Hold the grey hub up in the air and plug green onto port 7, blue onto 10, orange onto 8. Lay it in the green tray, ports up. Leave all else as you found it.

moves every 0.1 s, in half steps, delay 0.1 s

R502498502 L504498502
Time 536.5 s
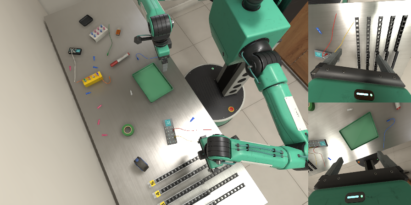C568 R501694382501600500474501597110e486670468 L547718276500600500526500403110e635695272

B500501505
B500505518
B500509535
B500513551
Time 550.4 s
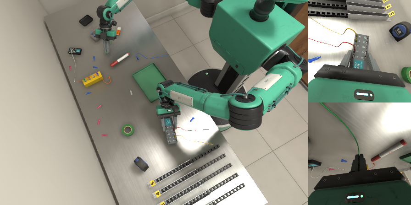C568 R420742432488582444598500478003e493691529 L512738309505570429402488481049e571649302

R518384497 L512388503497508548500e573426484
R518384497 L510400503504516528500e578444474
R522388495 L504428504517534523500e593472449
R526386494500500498500 L498450508526550528500e615498425
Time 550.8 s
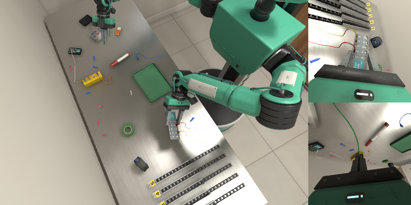C568 R423718432487582444597500477003e493688529 L514716310477566428411456487049e587634297

R531386492499510488500 L495462512530558532500e623526413
R535388488498522474500 L495464516532560536500e627548411
R544404472496534460500 L495464520528560538500e621564419
R555424455499540452500 L495464524526560540500e612576432
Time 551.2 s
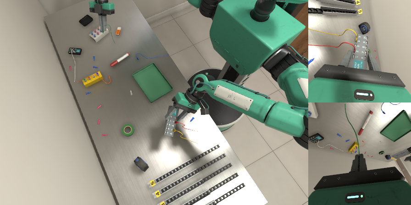C568 R429694430491582444595490470003e491683526 L512707313439568459423437510049e613637280

R562448439501544448500 L494464528520562539500e599580446
R564466432501546446500 L496466532512564539500e581576459
R564476430503546446500 L496468536504566540500e560566469
R562478431505546446500 L496474538498566540500
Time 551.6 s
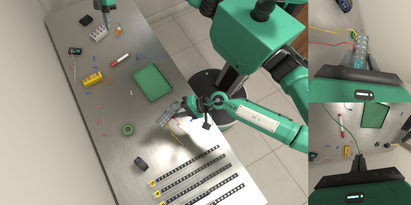C568 R440682418504583444571459443003e485678518 L511699319413550502453416528049e634652269

R558478437509546446500 L496480540490564535500
R558478439511546447500 L498484542484566535500
R556478439513544447500e483474455 L500486540478564533500
R558478439515546447500 L502488538472564530500
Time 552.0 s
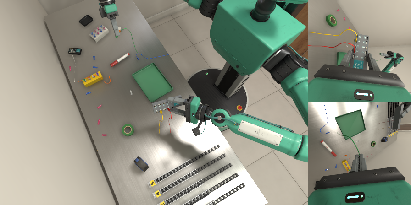C568 R453677404518582446527443422003e480674508 L509694327413527542495412546049e639657267

R556476441517544449500 L502490536468562526500
R557478441519544449500 L504494536467562524500
R558478439523544447500 L506494534463562522500
R558476439525542449500 L506494532461560520500e435476522
